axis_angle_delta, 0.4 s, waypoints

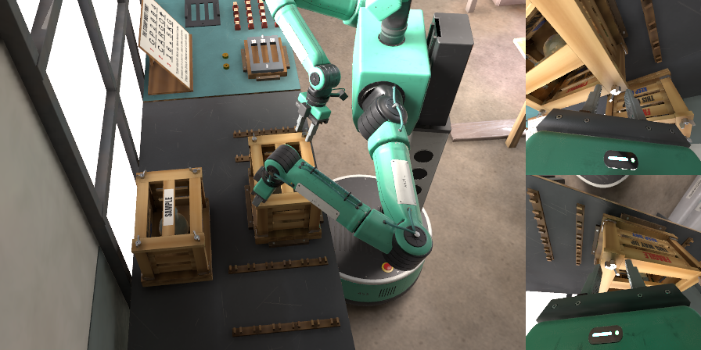R 293 183 217, 24 20 -95, -62 79 1, 44. L 400 446 216, 30 -16 -94, 45 89 -1, 44. Base. Camera 272 1384 1472, 8 -63 -77, -99 -11 -2

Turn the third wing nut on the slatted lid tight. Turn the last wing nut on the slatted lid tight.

right position: 0.1 0.0 -0.2; rotation: -0.13 0.37 -0.92 40.4
left position: 0.1 0.1 -0.1; rotation: 0.03 0.31 0.95 44.4
base: 0.0 0.0 -0.1
